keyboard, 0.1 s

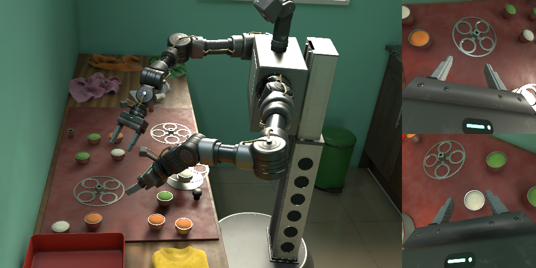R -230 1006 1620, -40 71 -58, -83 0 56, 73. L -144 986 1340, -66 71 26, 36 0 93, 73. Base. Camera 1083, 4 50 86, 100 -8 0

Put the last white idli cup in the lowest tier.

R> a1 L> a12 f1 s9 q4
